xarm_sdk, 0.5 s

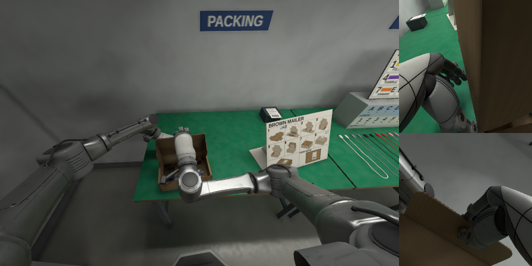R 567 12 1079, 83 3 -55, 55 1 83, 0, tips 18 46 133, 26 59 136, 7 60 135, -11 61 132. L 641 67 862, -34 -6 -94, -16 99 0, 85, tips 10 0 134, 25 -102 136, 6 -102 136, -12 -102 131. Base. Head -8 45. Camera 133 -12 1533, 70 -10 -71, -14 -99 0
right.set_servo_cartesian([567.4, 12.2, 1079.5, 123.5, -0.1, 91.7])
right.set_gripper_position(0)
right.move_thumb(17.9, 46.0, 132.5)
right.move_index(25.5, 59.4, 136.2)
right.move_middle(6.9, 60.1, 135.2)
right.move_ring(-11.1, 60.6, 132.0)
left.set_servo_cartesian([641.0, 67.3, 861.8, -179.8, -20.0, -170.8])
left.set_gripper_position(700)
left.move_thumb(10.4, -0.5, 133.5)
left.move_index(24.7, -102.1, 135.6)
left.move_middle(6.3, -102.0, 135.5)
left.move_ring(-11.7, -102.4, 131.1)
base.move(0.0, 0.0, 0.0)
head.move(-8.1, 44.9)

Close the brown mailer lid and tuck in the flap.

right.set_servo_cartesian([579.4, 12.8, 1022.9, 103.0, -0.2, 92.1])
right.move_thumb(18.7, 57.5, 127.9)
right.move_index(23.0, 47.3, 131.7)
right.move_middle(6.1, 54.7, 133.0)
right.move_ring(-11.8, 58.2, 131.3)
left.set_servo_cartesian([642.2, 67.2, 861.0, -179.8, -20.1, -170.9])
left.set_gripper_position(701)
left.move_thumb(10.1, -0.3, 133.5)
left.move_index(24.7, -101.2, 134.8)
left.move_middle(6.3, -101.7, 134.7)
left.move_ring(-11.7, -102.5, 131.1)
base.move(0.0, 0.1, 0.0)
head.move(-8.0, 44.9)
